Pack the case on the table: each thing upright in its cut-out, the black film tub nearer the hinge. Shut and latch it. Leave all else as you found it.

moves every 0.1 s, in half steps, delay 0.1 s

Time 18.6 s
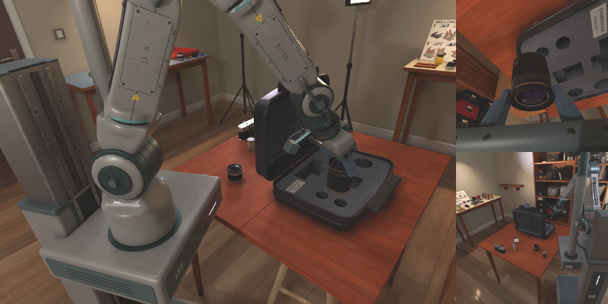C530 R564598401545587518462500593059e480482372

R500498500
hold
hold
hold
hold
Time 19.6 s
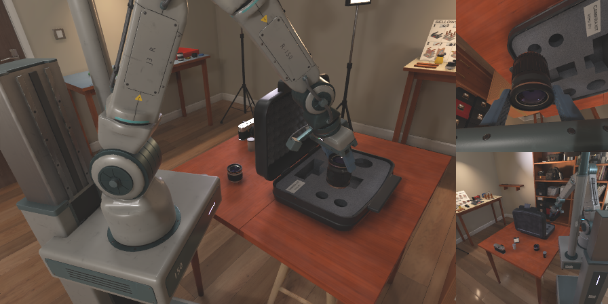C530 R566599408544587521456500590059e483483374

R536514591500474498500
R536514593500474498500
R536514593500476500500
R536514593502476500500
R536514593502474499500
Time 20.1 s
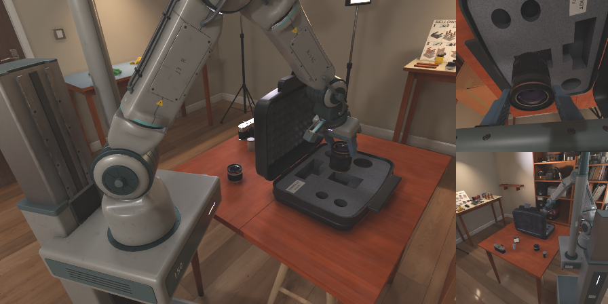C530 R576603433537588530436500577059e497492381

R536512591500474498500
R536512591500476500500
R534514592500476500500
R534516592502474499500
R532516592502474499500
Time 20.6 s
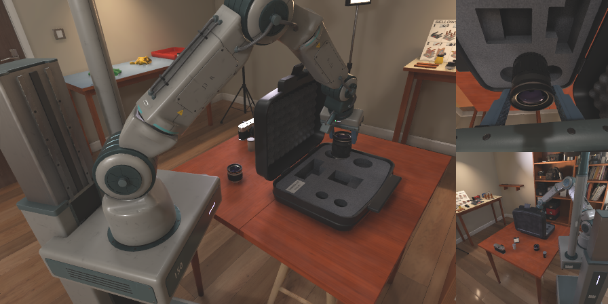C530 R586608459529588539420500559059e512505389

R526522588500476498500
R517526584500478498500
R505526567500482500500
R496522544502488500500
R493512521
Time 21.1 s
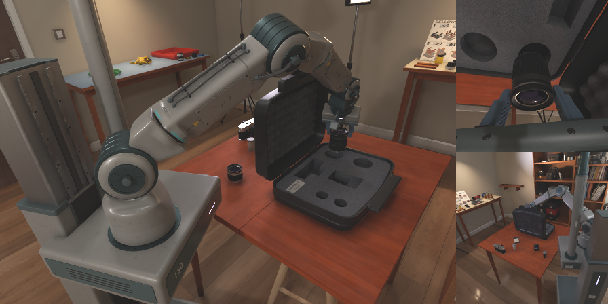C530 R590615481520588544409500542059e522523399

R497502505
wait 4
R500496498
hold
hold
hold
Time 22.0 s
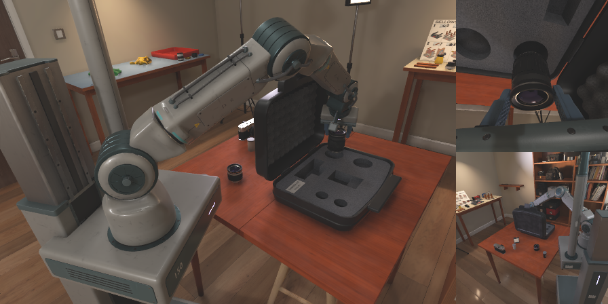C530 R590616482520587545409500541059e523525400

R498512500
R496526501
R498532501
R500530502
R498542500
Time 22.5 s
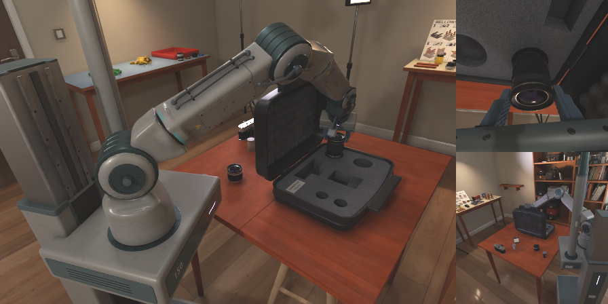C530 R590623483520587545409500541059e524528402

R499552498
R500542500
R500524500
R498510500
hold
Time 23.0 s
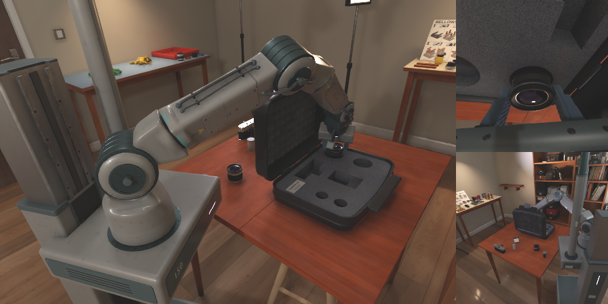C530 R590632483520587545409500541059e526534403

hold
R498500500500498500515
hold
hold
hold
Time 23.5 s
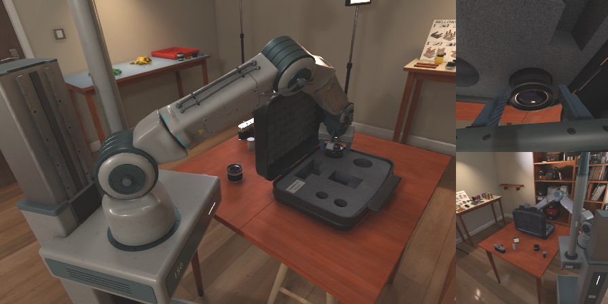C530 R589632483520587545408500540074e527534403

R499486498
R496460491
R479444475500500500490
R458446451
R440458432498500501500
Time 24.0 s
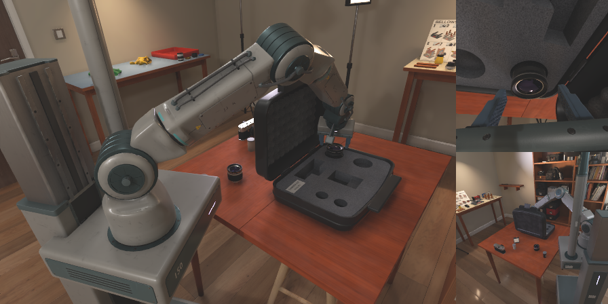C530 R586624479520587545408500540065e525528400

R432476422
R428490421
R426498421
R426498421
R426500421500500502500
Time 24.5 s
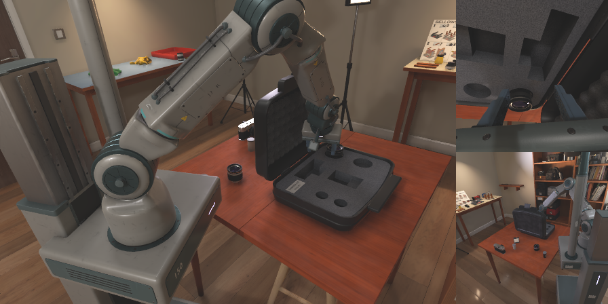C530 R567619458520588544408500540064e515509384

R426500421497502503500
R426500423
R423500426497500505500
R418502427493500511500
R413502432490500516500
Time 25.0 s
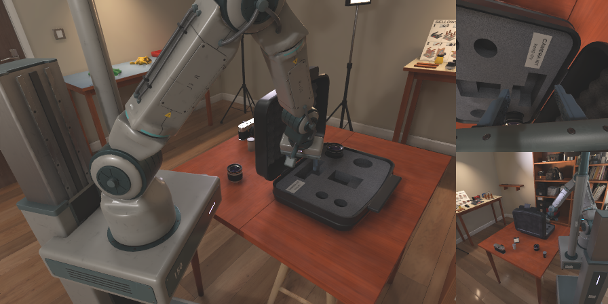C530 R547619436518589541409499541064e505498370

R406502439487500522500
R401502448483500527500
R400502460481498530500
R398502478478498532500
R396500496475500529500
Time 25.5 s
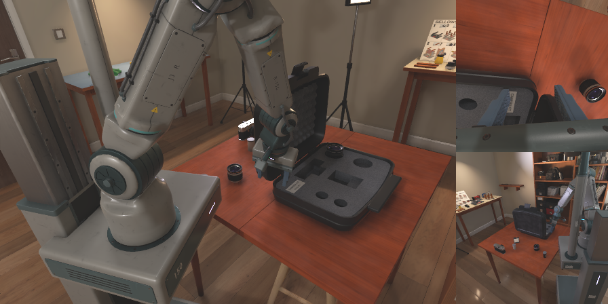C530 R521620422497596528411484543064e495490366

R399500517473498520500
R406500540473496512500
R420500559477496501500
R433502575484496490500
R450500589496496483500
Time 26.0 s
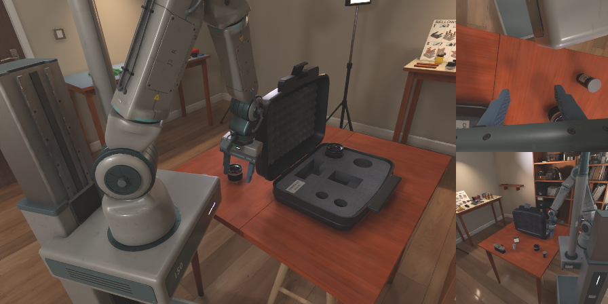C530 R496620431486599506412485545064e487486385

R466500601507498479500
R483500607518498477500
R497500610524498475500
R509498609528500478500
R519498611529500482500
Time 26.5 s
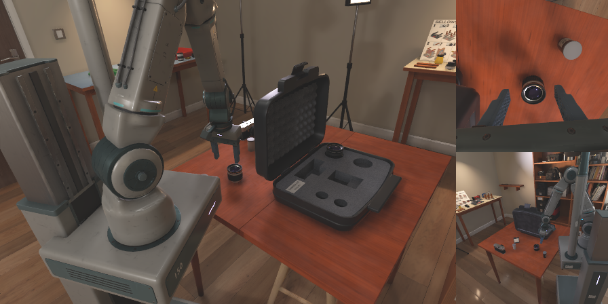C530 R490620459507598518409499542064e475486406

R530498610526500484500
R536498609524500487500
R539498606518500492500
R547498599512502495500
R549500598
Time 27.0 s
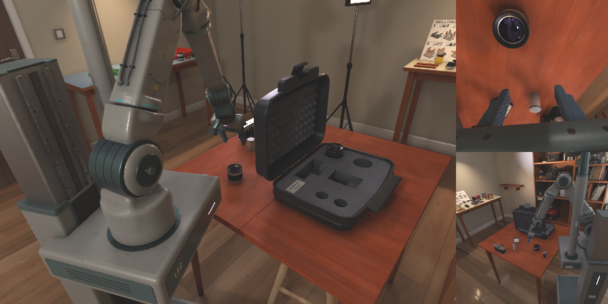C530 R498620489517591537409500542064e469492421

R547502597502500499500
R550508594
R548514591
R539524577
R526534553
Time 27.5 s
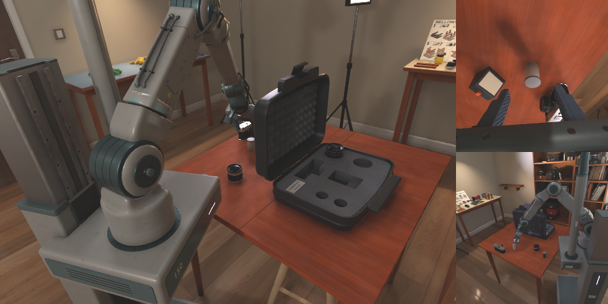C530 R511622515518591538410500543064e480505433

R514530528
R506514510
hold
hold
hold
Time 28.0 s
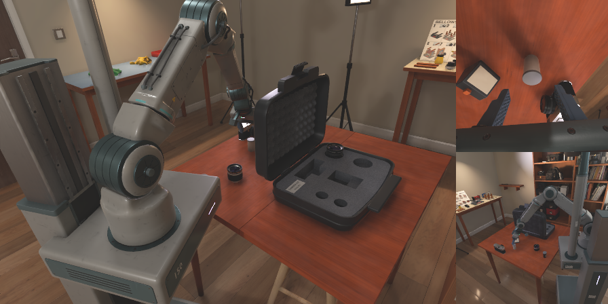C530 R514627520518591538410500543064e483512438

R501514504500502500490
R503530507
R502542509
R502542509
R503536507
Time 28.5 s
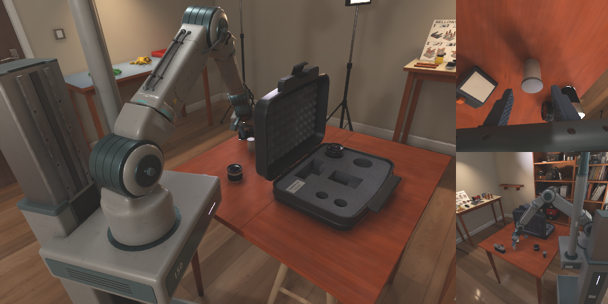C530 R514634522518591538410500543054e484516441

R503528505
R501514502
hold
hold
hold
R500500500500500500476
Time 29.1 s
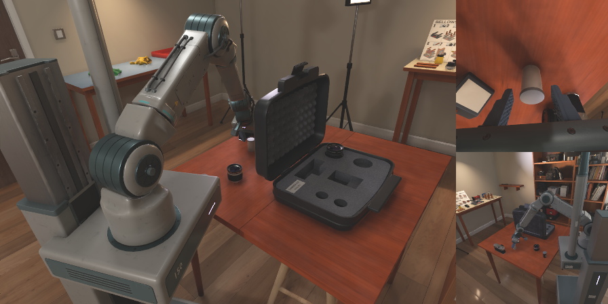C530 R515638523519591538410500543054e484521445

hold
hold
hold
R499486498
R499460496500502500496
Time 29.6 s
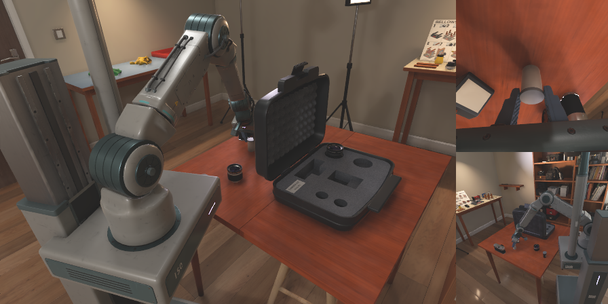C530 R515638523519591538410500543033e484521445

R494440480500504500500
R486432454500510500500
R478442427500514500500
R472460409500514500500
R470478402498514501500
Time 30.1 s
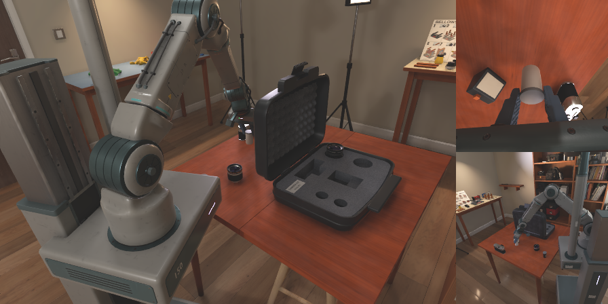C530 R512625514521590537413500549033e478507436

R468486400498514501500
R468490398498512501500
R467492398496512501500
R469492396491514504500
R469492396486514507500
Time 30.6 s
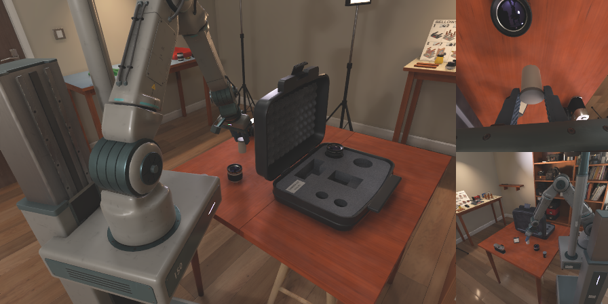C530 R503620483525591532421500561033e463491424

R472492393481514510500
R474492391476514513500
R478492394472514514500
R481494397471514518500
R489492399471514520500
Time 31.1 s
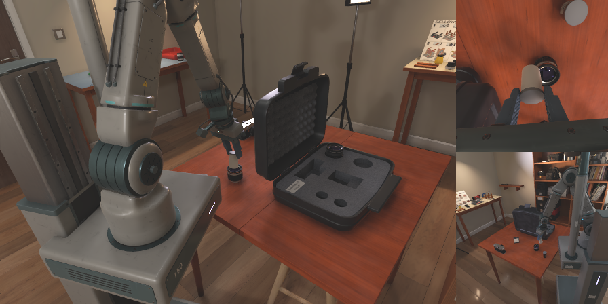C530 R496618457519597513428505570033e462485412

R498490397472514522500
R512490398480514522500
R531490404489516520500
R554492418499518512500
R575494435510518502500
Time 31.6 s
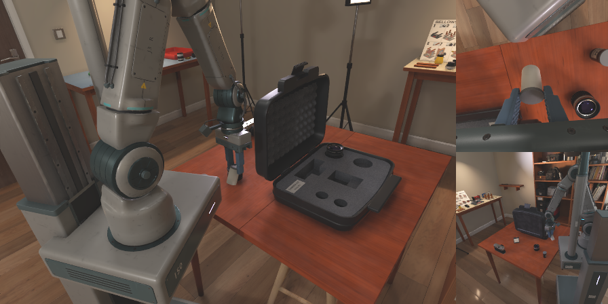C530 R498616430500600492437506578033e468482400

R591496454516516492500
R601498464519514482500
R605500473518514475500
R605500482519514472500
R606500486517514471500
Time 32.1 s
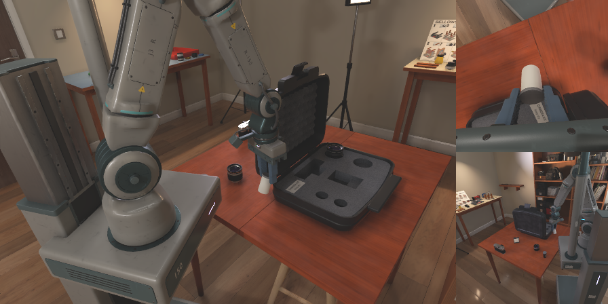C530 R523615417509599506450499587033e477483391

R609500489513514470500
R611502491510514474500
R611502493507514479500
R608506495506514483500
R606512496503514488500
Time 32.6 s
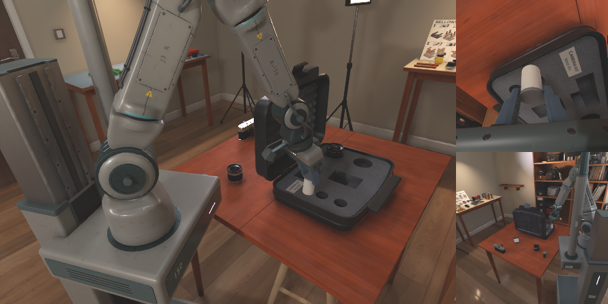C530 R553615414534593514462500592033e488487388

R589520496501512494500
R560528498501508496500
R531524497500506498500
R510512500
R502502500
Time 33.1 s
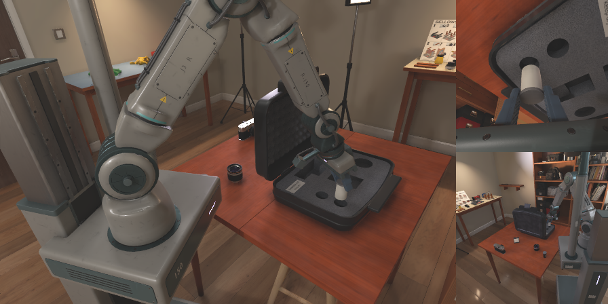C530 R573621413540591512471500596033e500496391

hold
hold
hold
R500510500
R500520498
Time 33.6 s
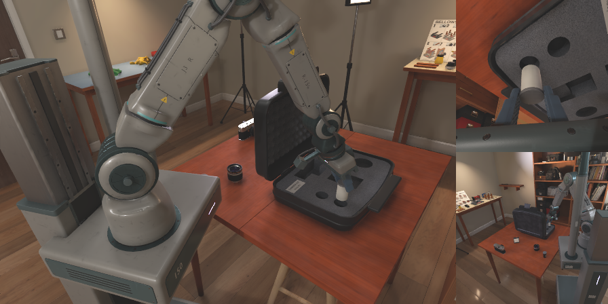C530 R573621413540591512471500596033e501496392

R500524498
R499522498
R498524500
R500524500
R500524500
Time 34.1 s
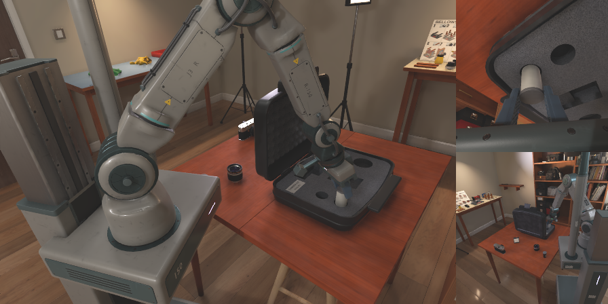C530 R573627413540591512471500596033e505500392

R500520500
R500512500
hold
hold
hold
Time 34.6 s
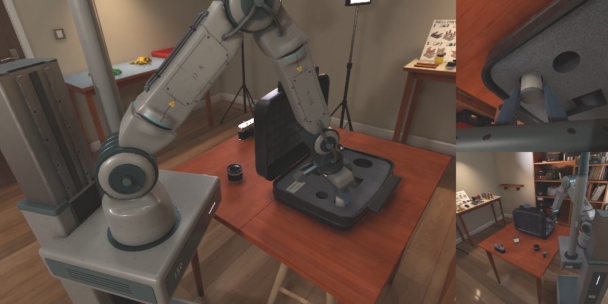C530 R573631413541591512471500596033e507502393

R498502500500500500515
hold
hold
hold
R500484500
R496456499
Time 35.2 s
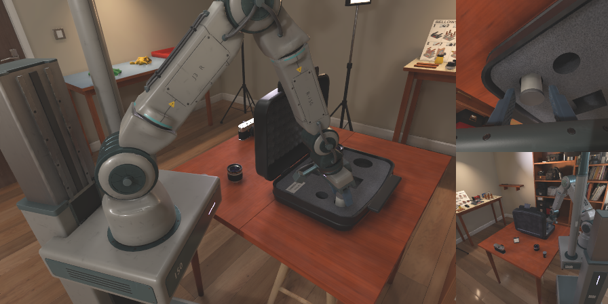C530 R573632413541591512471500596048e507502393

R486430499500498500500
R475410500500496500500
R454412502500494502518
R427428503499492504500
R406454505498492508500
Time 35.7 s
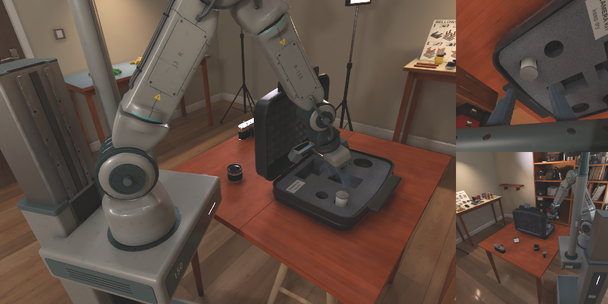C530 R567613413540591513469500595059e493490389

R396480506495492511500
R389496507492492517500
R387502510491494522500
R384502512488494526500
R386502514483492529500
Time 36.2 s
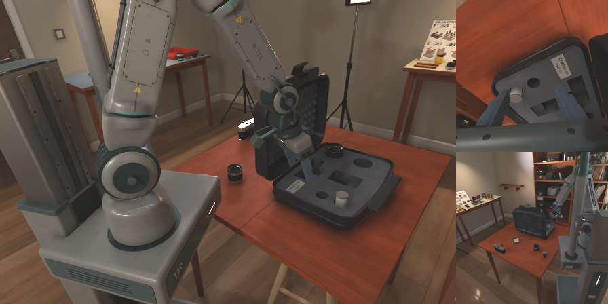C530 R539607414527596511462500592066e474481388

R388502521481492528500
R391502528478492524500
R395502537479492518500
R406500550482490508500
R425500567488490497500
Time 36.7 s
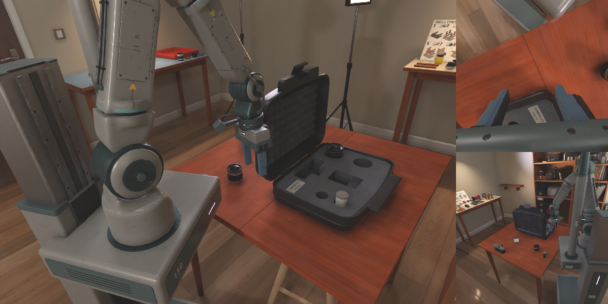C530 R508608421506600495454507589066e464479391

R445500586499490485500
R466500601509490479500
R485500609520490478500
R498500615526492477500
R506498616530492478500
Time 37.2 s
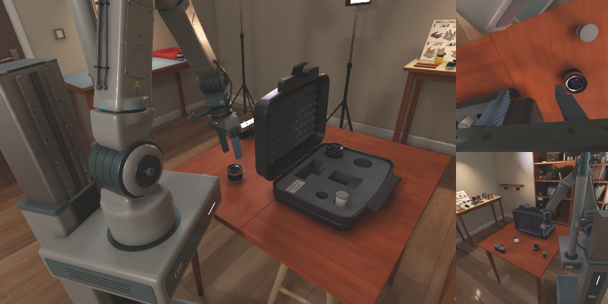C530 R495608445519598498447512584066e458480400

R509498617527492482500
R516498615524492487500
R521498612519492490500
R521498610512494493500
R521500610507494496500
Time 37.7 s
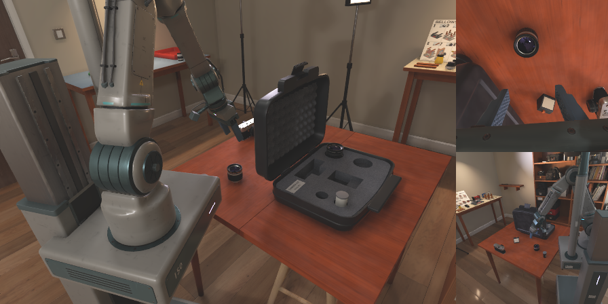C530 R497607476533592521442502582066e456485414

R524500608504492499500
R526500607504492501500
R524498606502492500500
R522500606502494499500
R524500606502494499500
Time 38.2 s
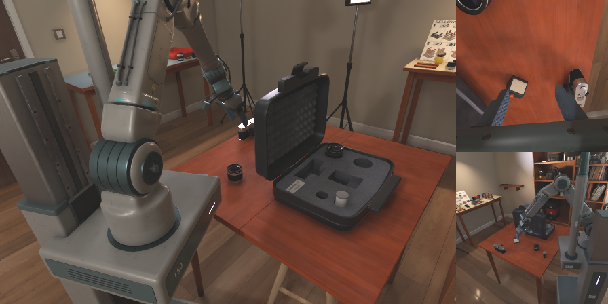C530 R503607506532591526437500578066e464495429

R524500606500492500500
R524500606500492500500
R522504606502492500500
R520508605502492500500
R524524598502494500500
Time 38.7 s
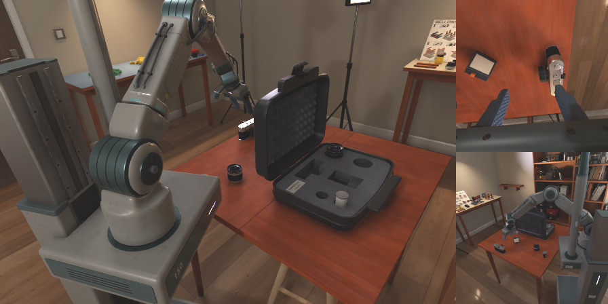C530 R509607536531591528432500573066e472513444

R522546589502494499500
R517560568500494498500
R509560539500494498500
R505542515
R501516502
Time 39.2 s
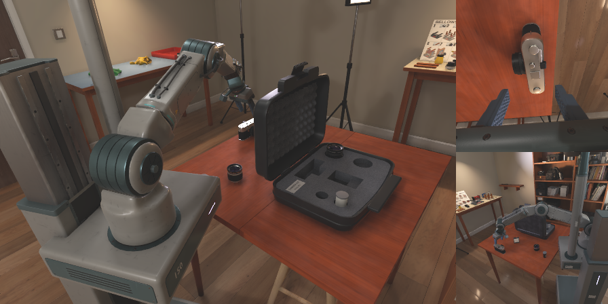C530 R513619556529591530428500569066e476539458

R500502500502500500500
hold
hold
R501514504500500500490
R502532511
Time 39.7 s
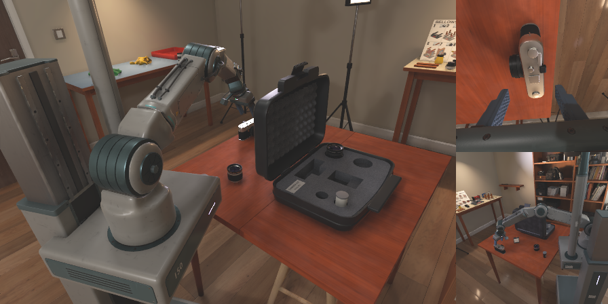C530 R514622557529591531427500569066e477540458

R503544513500498500500
R504542509
R505536505
R505528505
R503516503
